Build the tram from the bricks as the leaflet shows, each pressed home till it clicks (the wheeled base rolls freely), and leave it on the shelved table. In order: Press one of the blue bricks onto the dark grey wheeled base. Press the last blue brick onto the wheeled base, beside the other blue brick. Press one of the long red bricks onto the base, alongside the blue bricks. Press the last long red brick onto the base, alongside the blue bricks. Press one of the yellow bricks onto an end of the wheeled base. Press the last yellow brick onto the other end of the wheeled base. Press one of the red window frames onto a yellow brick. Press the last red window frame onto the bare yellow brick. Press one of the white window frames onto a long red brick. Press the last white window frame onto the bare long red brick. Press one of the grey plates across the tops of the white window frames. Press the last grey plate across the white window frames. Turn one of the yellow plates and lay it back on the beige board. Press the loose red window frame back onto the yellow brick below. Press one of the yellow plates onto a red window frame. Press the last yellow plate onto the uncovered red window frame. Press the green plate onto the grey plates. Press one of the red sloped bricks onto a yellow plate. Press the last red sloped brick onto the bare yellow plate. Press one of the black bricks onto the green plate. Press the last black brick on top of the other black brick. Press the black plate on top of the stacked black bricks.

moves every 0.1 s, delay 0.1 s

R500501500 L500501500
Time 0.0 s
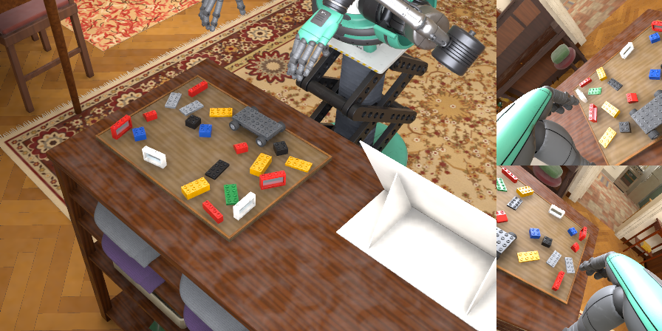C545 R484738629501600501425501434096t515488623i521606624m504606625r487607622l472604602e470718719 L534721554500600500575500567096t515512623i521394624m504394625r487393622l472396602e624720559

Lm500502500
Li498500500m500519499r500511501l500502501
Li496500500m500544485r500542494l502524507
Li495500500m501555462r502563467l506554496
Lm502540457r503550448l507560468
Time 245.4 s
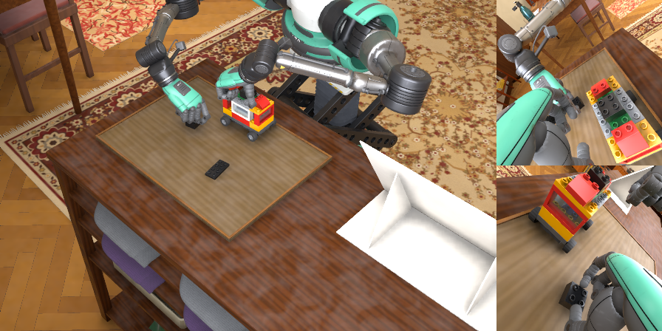C545 R460786576501600500584500446016t517525607i517567608m507545563r490542556l478542551e449745667 L491760561503600501577499436023t517479606i517427607m506456574r490460566l479461559e588726530

R508468501e500480500 L483526461499497502500
R515462500500501500500e501479500 L483527462499497502500
R522459499500503500500 L484528463499497501500
R527461500500503500500 L485530465499498501500
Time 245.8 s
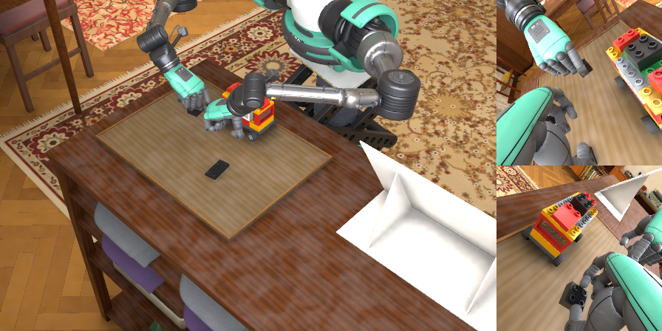C545 R465770575500600500583499445016t517525607i517567608m507545563r490542556l478542551e449736667 L482772542501600501580500440023t517479606i517427607m506456574r490460566l479461559e581730529

R531464500499503500500 L488529474499498501500
R534468500499504500500 L494524486
R538473500500505499500e503481498 L498516495
R542480500500505499500e504482498 Le499498499
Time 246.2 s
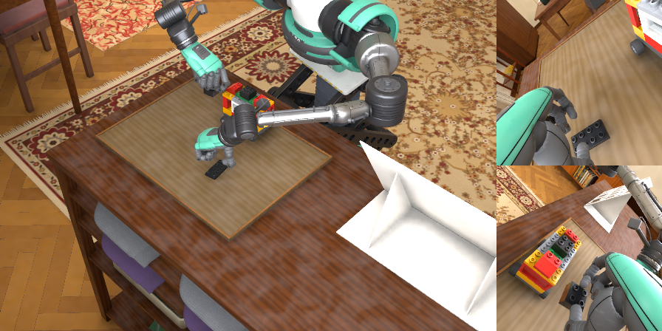C545 R476756575500600499580499441016t517525607i517567608m507545563r490542556l478542551e450731667 L477782533501600501581500442023t517479606i517427607m506456574r490460566l479461559e577733529

R542489500499505499500e503487498
R538496500499504499500 L500500500
R527503500500503500500
R514508499500502500500
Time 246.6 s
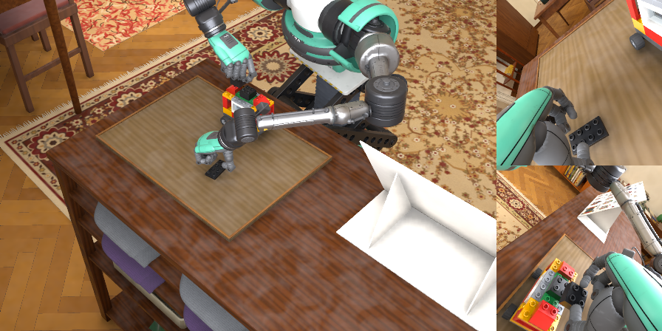C545 R494750575501600498576498435016t517525607i517567608m507545563r490542556l478542551e451725666 L477784532500600500581500442023t517479606i517427607m506456574r490460566l479461559e577733529

R504509500
hold
hold
R500501500
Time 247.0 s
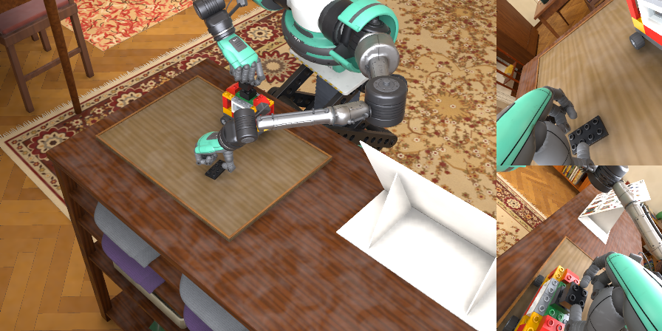C545 R497752574501600498575498434016t517525607i517567608m507545563r490542556l478542551e451726666 L477784532500600500581500442023t517479606i517427607m506456574r490460566l479461559e577733529

hold
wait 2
L500500501
hold
hold
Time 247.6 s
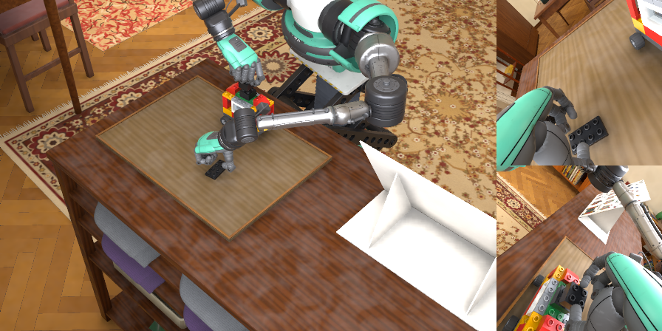C545 R497753574501600498575498434016t517525607i517567608m507545563r490542556l478542551e451726666 L477784532500600500581500442023t517479606i517427607m506456574r490460566l479461559e577733529

hold
R502502500501500500500
R503504499502499500500
R502504499
R500504500501500500500
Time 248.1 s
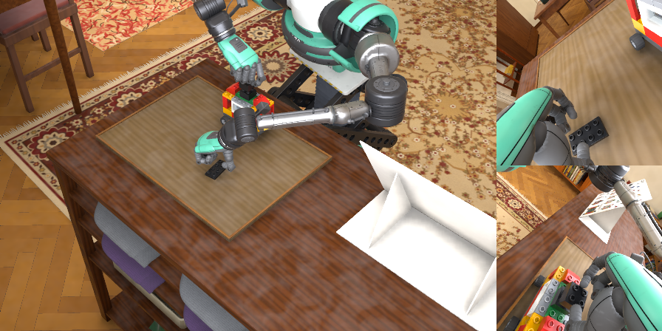C545 R498753574501600500575500434016t517525607i517567608m507545563r490542556l478542551e452726664 L477784533500600500581500442023t517479606i517427607m506456574r490460566l479461559e577733529

R500505501
R500506501
hold
hold
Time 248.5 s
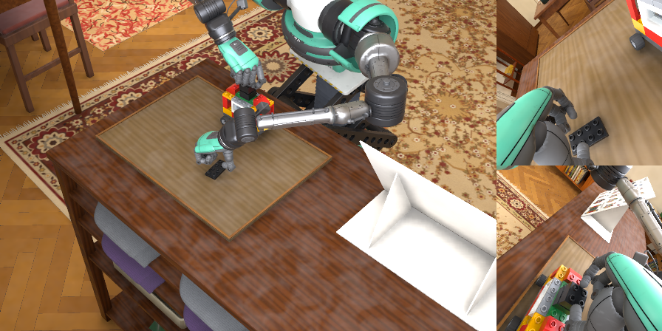C545 R498755574501600501575500434016t517525607i517567608m507545563r490542556l478542551e451727664 L477784533500600500581500442023t517479606i517427607m506456574r490460566l479461559e577733529

hold
R500503500t499507497i502491496r500501500
R500504500t499509497i502489495
R500506500t499509496
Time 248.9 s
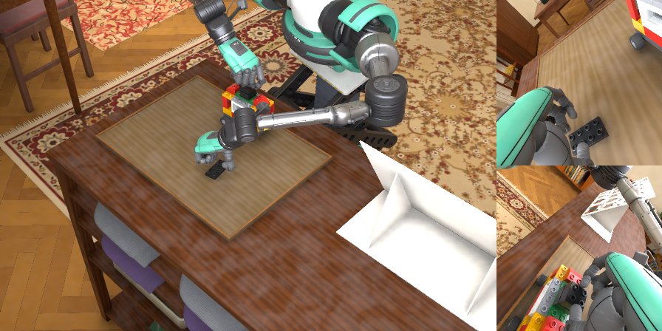C545 R498755574501600501575500434016t517525607i517567608m507545563r490542556l478542551e451727664 L477784533500600500581500442023t517479606i517427607m506456574r490460566l479461559e577733529

R501509500
R500510500i502488495
R500510501
R500511501t500509497
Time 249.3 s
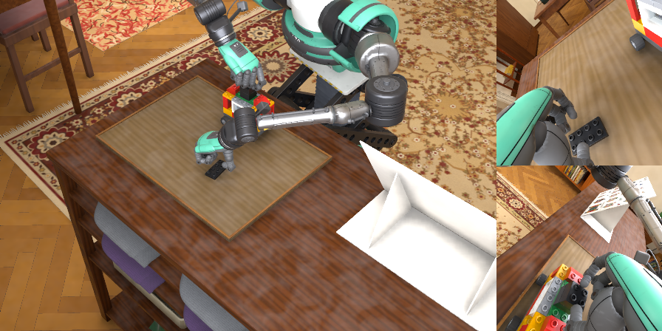C545 R498756574501600500575499434016t517525606i517567607m507545563r490543556l478542551e451728664 L477784533500600500581500442023t517479606i517427607m506456574r490460566l479461559e577733529

hold
hold
hold
R499506500
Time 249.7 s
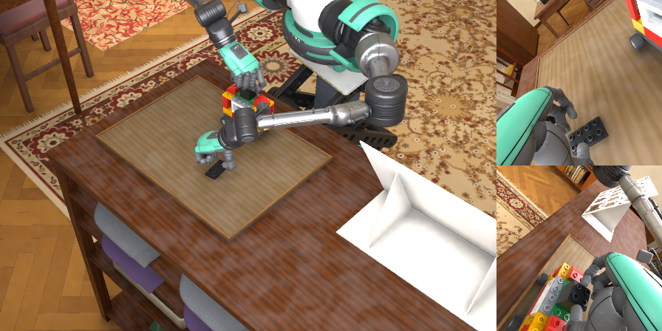C545 R498757574501600500575500434016t516525606i517567608m507545563r490543556l478542551e451728665 L477784533500600500581500442023t517479606i517427607m506456574r490460566l479461559e577733529

hold
hold
hold
R500503500t500505499i501493498 L499507498
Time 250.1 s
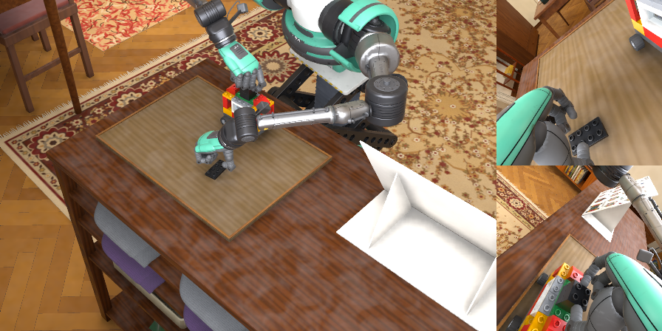C545 R498757574501600500575500434016t516525606i517567608m507545563r490543556l478542551e451729665 L477784533500600500581500442023t517479606i517427607m506456574r490460566l479461559e577733529

R500501500t500501500i500499500 L499513497
Rt500499500i500501500 L500513498
R500500500t500498500i500502500 L500509500t500497500i500503500
R500496500t500497500i500502500 L500507500t500495500i500505500
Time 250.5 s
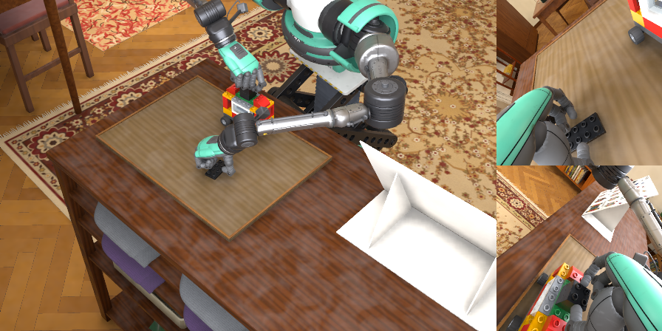C545 R498757574501600501575500434017t517525607i517568608m507545563r490543556l478542551e451728665 L477787532500600500581500442023t517479606i517427607m506456574r490460566l479461559e577734529

R500491500t499497500i499502500e502491500
R500487500i499503500m500500502r500499501l500499501e502489501 L500502500i501505500
R501486501t500499500m500499505r500498504 Lt501498500i501505500
R501491501m500498507r500499503l501498505 Lt500502500i500501500
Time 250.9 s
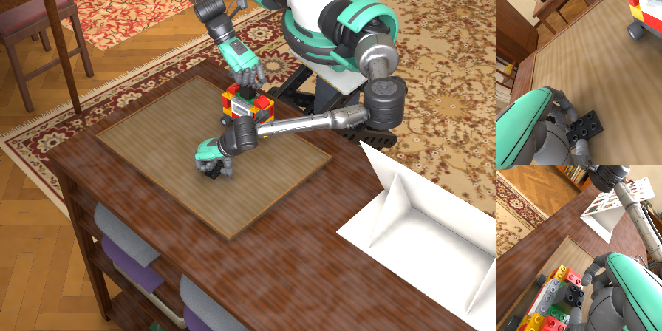C545 R498753574501600501575500434022t516521607i517571608m507545563r490543556l478541551e452726664 L477789532500600500581500442016t517475606i517432608m506456574r490460566l479461559e577735529

R500497500m500499507r500499507l501499504 Lt500500499i500502499m500500499r500500499l500500499
Rm500500506r500499505 Lt500498499i500502498m500500497r500500497l500500498
Rr500499505l501499503 Ll501500497
Rr500500502 Lt500496499i500504499m500500497r500500497
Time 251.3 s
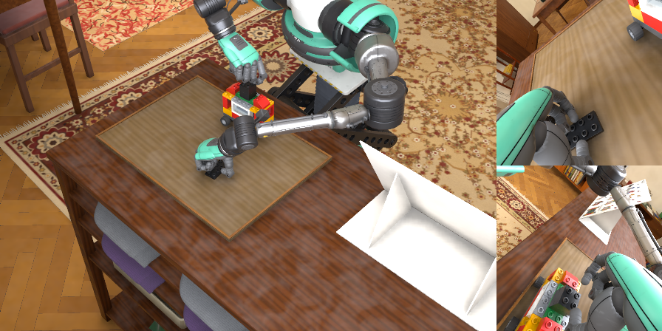C545 R498751574501600501575500434022t516521607i517572608m507543572r490540563l478540555e452725664 L477789532500600500581500442016t517476606i517433607m506456573r490460565l479461558e577735529

Rr500500502l500499502 Lt500496499i501506499m500500497r500500497l501499498
Rm500500501l500500502 Lt500495499i501507498m500500497r500500497l500500498
Lm500500497r500500497l500500498
Lm500500497r500500497l500500498
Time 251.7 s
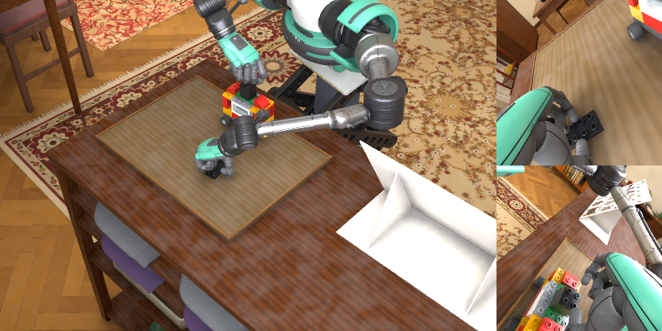C545 R498751574501600501575500434022t516521607i517572608m507544574r490540566l479539558e452725664 L477789532500600500581500442015t517475606i517433608m506456569r490460561l479460555e577735529

hold
R499499504 L500500500m500500497r500499498l500499498
R498496510 L500496501
R494495525 L501486502
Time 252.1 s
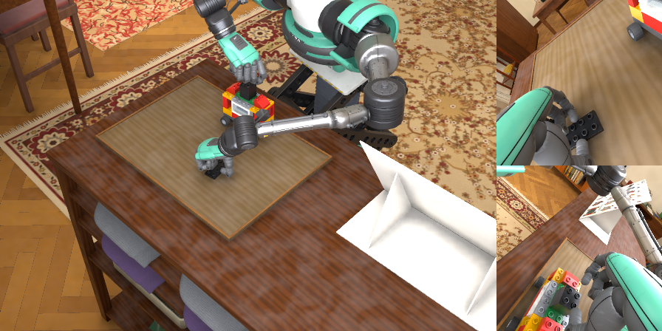C545 R497750575501600501575500434022t516521607i517572608m507544574r490540566l479539559e451725666 L477789532500600500581500442015t517475607i517433608m506456565r490460558l479460553e577735529

R491496540 L502475505t500494497m500499498r499499499l500499499
R489499549e487501544 L506468514500501501500
R489501552500500500500e489502549 L510465524500502500500
R489502552e492505550 L513465529500502500500r500499499
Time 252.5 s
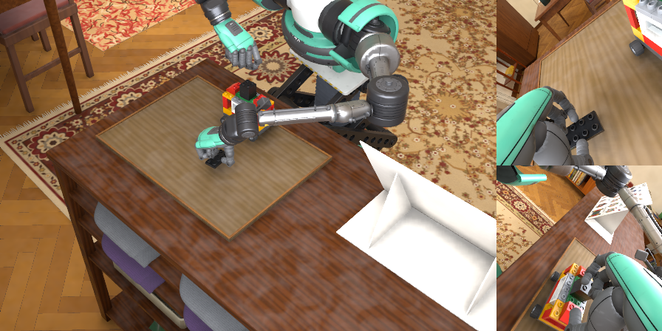C545 R494749590501600500575500434022t516521607i517572608m507544574r490540566l479539559e447726679 L478779535500600500581501441016t517475607i517433608m506455563r490459557l478459552e579732529

R489505550e496507548 L514467532500502500500e513487502
R491506539 L515467533500502500500
R494507526 L515467533500502500500
R497505513500499501500 L515469533501502500500
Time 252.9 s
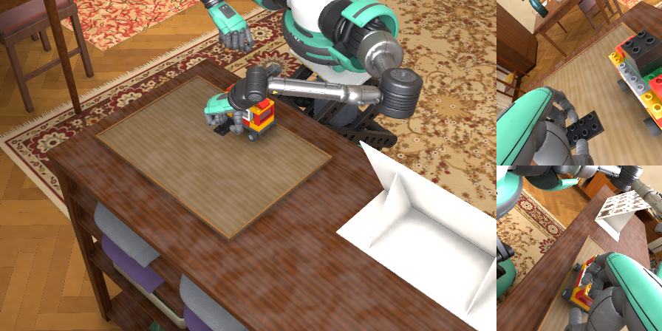C545 R490750610500600500575499434022t516521607i517572608m507544574r490540566l479539559e445729699 L484763548499600499579500439016t517475607i517433608m506455563r490458556l478459551e585727530

L515470533501502500500
R500501500501500500500 L516476535500503499500
L517483537500503499500e506490503
L516491536
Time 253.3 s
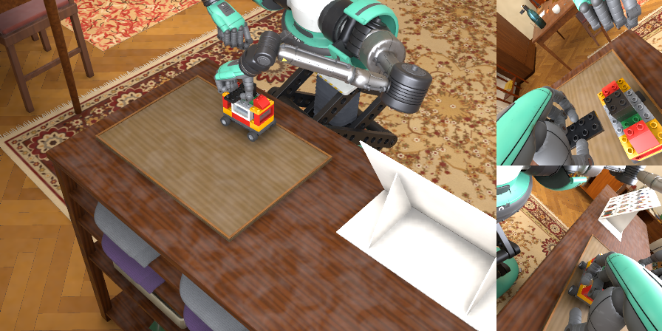C545 R489751614500600500575500434022t516521607i517572608m507544574r490540566l479539559e445730703 L492750562499600499577500436016t517475607i517433608m506455563r490458556l478459551e589724531

L514498532501502500500
L509505521
L504509509
L501508502
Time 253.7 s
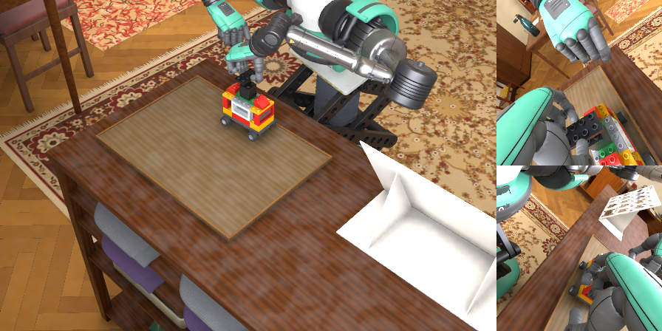C545 R489751614500600500575500434022t516521607i517572608m507544574r490540566l479539559e445730702 L498749576499600499575500434016t517475607i517433608m506455563r490458556l478459551e591723531

hold
hold
hold
L500503498502501497500
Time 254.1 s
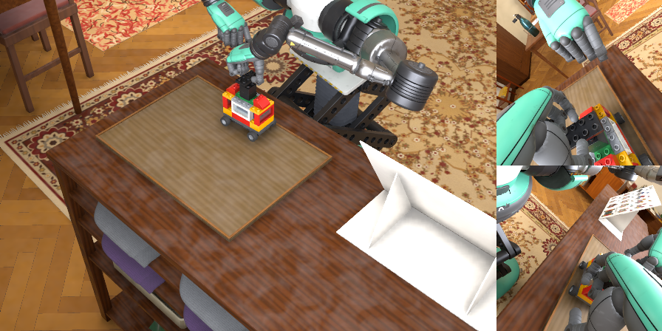C545 R489751614500600500575500434022t516521607i517572608m507544574r490540566l479539559e445730702 L498750576499600500575500434016t517475607i517433608m506455563r490458556l478459551e592724531

L499506497504501495500
L499506497503500496500
L500505499
L500505500
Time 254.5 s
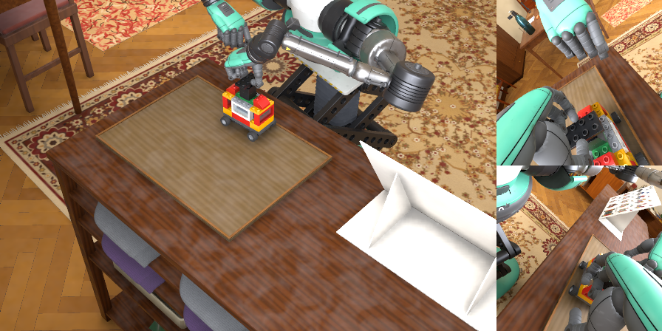C545 R489751614500600500575500434022t516521607i517572608m507544574r490540566l479539559e445730702 L498752575505600503575499434016t517475607i517433608m506455563r490458556l478459551e590724531

L500505500
L500504500
hold
hold
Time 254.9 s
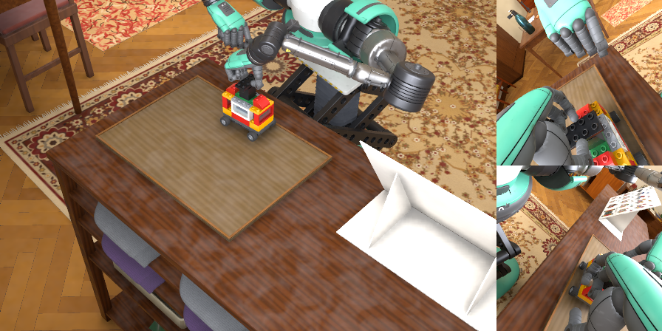C545 R489751614500600500575500434022t516521607i517572608m507544574r490540566l479539559e445730702 L498753575505600503575499434016t517475606i517432608m506455563r490458556l478459551e590724531

L501503500
L501504500t500490496i502511495m500500501r500499500
L500507500t501485494i503517492
L500510500t501484494
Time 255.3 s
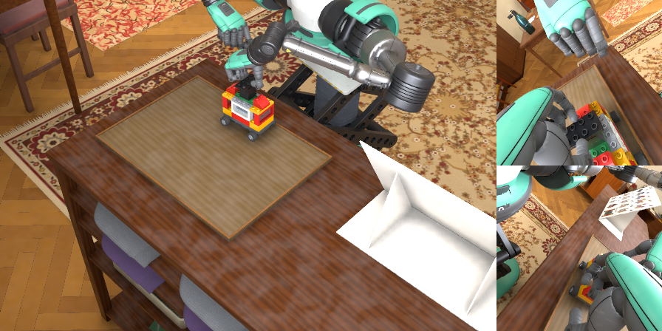C545 R489751614500600500575500434022t516521607i517572608m507544574r490540566l479539559e445730702 L498753575504600503575499434016t517475606i517432608m506455563r490458556l478459551e590725531

L501510500t501483493
L501511500m500500499
L500510500
L500509500
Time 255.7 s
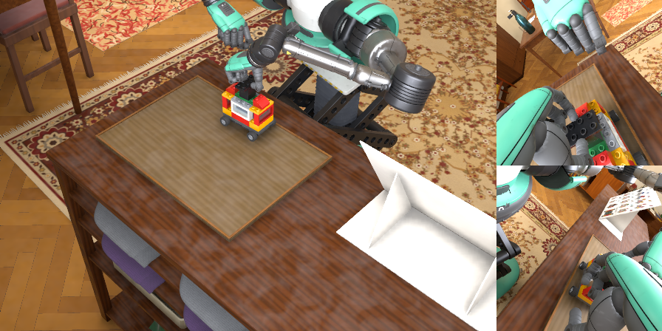C545 R489751614500600500575500434022t516521607i517572608m507544574r490540566l479539559e445730702 L498755575504600503575499434016t517474606i517432607m506455563r490457556l478459551e590725531

hold
hold
L501509499
hold
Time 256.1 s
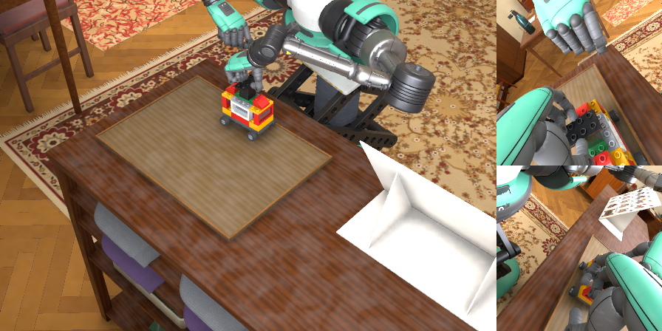C545 R489751614500600500575500434022t516521607i517572608m507544574r490540566l479539559e445730702 L498755575504600503575499434016t517474606i517432607m506455563r490457556l478459551e590725531

hold
hold
L500506500
L501502500t501488496i503514495
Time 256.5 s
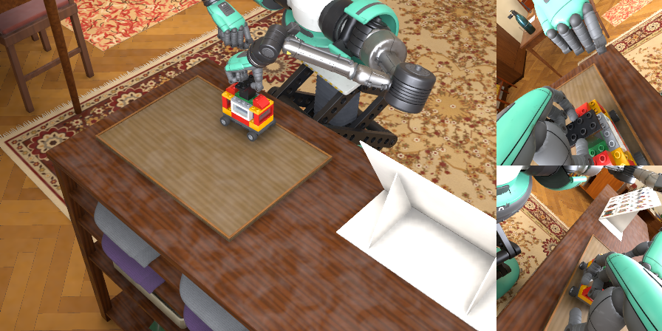C545 R489751614500600500575500434022t516521607i517572608m507544574r490540566l479539559e445730702 L498755575504600503575499434016t517474606i517432607m506455563r490457556l478459551e590725531

L501501500t500496499i501505499
L501501500t500501500i500499500
L501500500i499498500
L500499500t499503500i499498500
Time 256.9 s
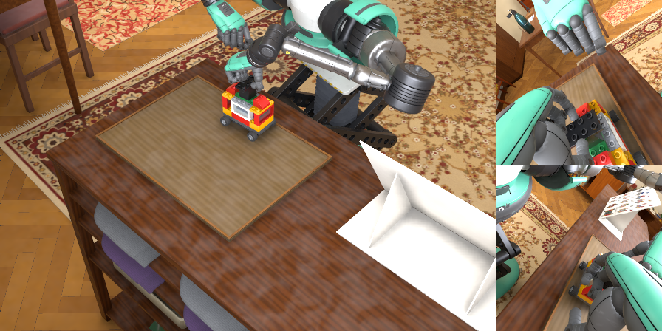C545 R489751614500600500575500434022t516521607i517572608m507544574r490540566l479539559e445730702 L498754575505600503575499434017t517475606i517431608m506455563r490457556l478459551e590725531

L500492500t499503500i499498499
L501484500i500498500e500490502
L504476500t500501500i500497500m500501505r500501502l500501501
L509472499500500501500m500501506r500502506l501502505
